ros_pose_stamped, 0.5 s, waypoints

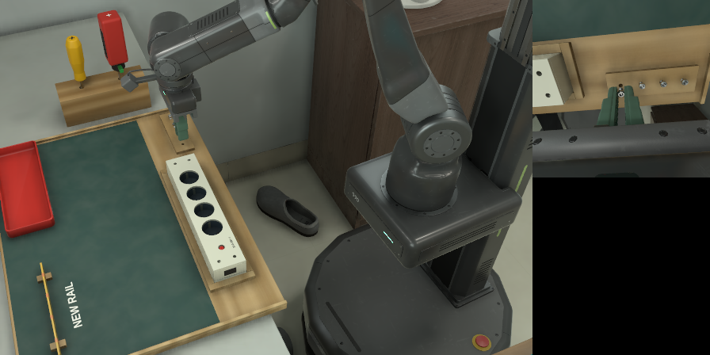R 498 -256 52, 0 0 -100, -8 -100 0, 8. Camera 789 701 910, -32 -63 -71, -89 45 0
pose: {position: {x: 0.4980, y: -0.2564, z: 0.0523}, orientation: {x: -0.999, y: 0.041, z: 0.001, w: 0.002}}
gripper: {position: 0.0080}

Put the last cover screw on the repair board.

pose: {position: {x: 0.4982, y: -0.2556, z: 0.0448}, orientation: {x: -0.999, y: 0.041, z: 0.001, w: -0.001}}
gripper: {position: 0.0000}
